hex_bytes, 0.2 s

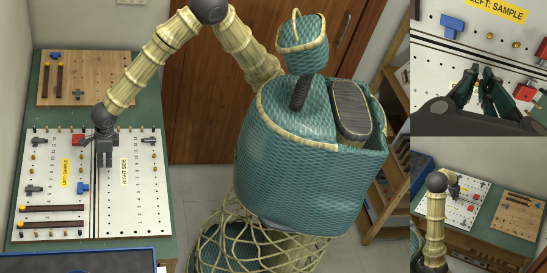R -165 1397 1163, 0 100 1, -13 -1 99, 11. Base. Camera 1472, 10 72 69, 99 -14 0

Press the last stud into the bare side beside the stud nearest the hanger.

8077F688F800800800FFF800800800
